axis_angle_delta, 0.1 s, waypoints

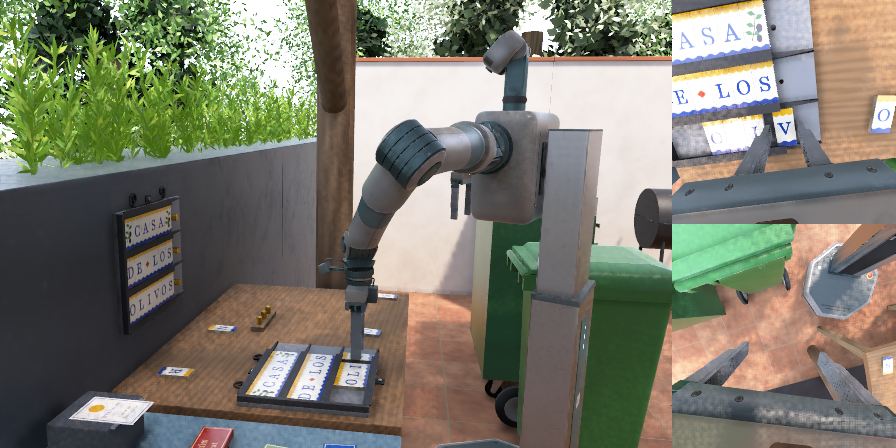R 345 -414 1036, 0 0 -100, 0 100 0, 128. L 237 506 838, 0 0 -100, 43 -90 0, 46. Base. Camera -401 1556 1367, 55 -82 -18, -83 -56 1

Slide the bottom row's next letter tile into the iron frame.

right position: 0.0 -0.1 0.0; rotation: -0.68 0.73 -0.03 0.3
left position: 0.8 -1.8 1.1; rotation: 0.49 0.85 0.17 0.6
base: -0.1 0.0 0.0
